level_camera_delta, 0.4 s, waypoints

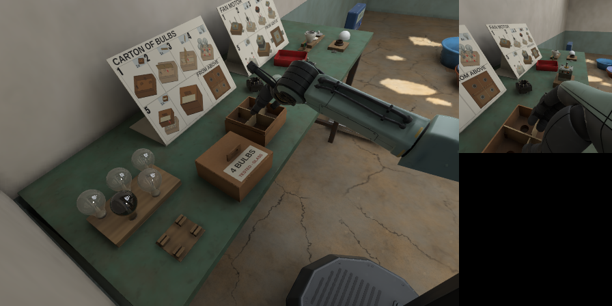R 62 442 641, -48 83 29, 50 -1 87, 31, tips 19 31 148, 31 81 150, 8 81 150, -13 48 79. Camera 546, -4 71 70, 100 6 0

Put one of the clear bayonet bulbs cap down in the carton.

R454467482506471515533t501481500i500518500m500518500r500500500
